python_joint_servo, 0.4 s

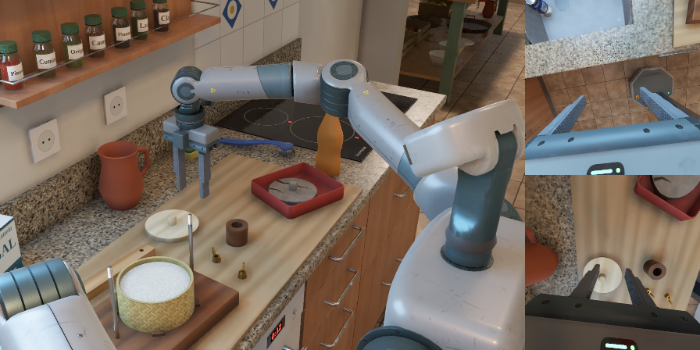R joints 110 33 -115 65 -69 86 -58, 741 -321 1020, -1 0 -100, -100 9 1, 60. L joints 23 121 -5 126 125 -89 28, 329 475 1152, 0 0 -100, 0 -100 0, 128. Torso joints 668. Base. Camera -48 758 1779, 43 -77 -48, -87 -50 2
right.servo_j([1.918, 0.580, -2.003, 1.138, -1.207, 1.493, -1.005])
right.gripper.move(0.060)
left.servo_j([0.400, 2.120, -0.084, 2.195, 2.187, -1.550, 0.482])
left.gripper.move(0.128)
torso.move(0.668)
base.move(0.000, 0.000, 0.000)

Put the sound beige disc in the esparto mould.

right.servo_j([1.838, 0.458, -1.982, 1.020, -1.213, 1.457, -0.994])
left.servo_j([0.403, 2.121, -0.084, 2.196, 2.189, -1.551, 0.483])
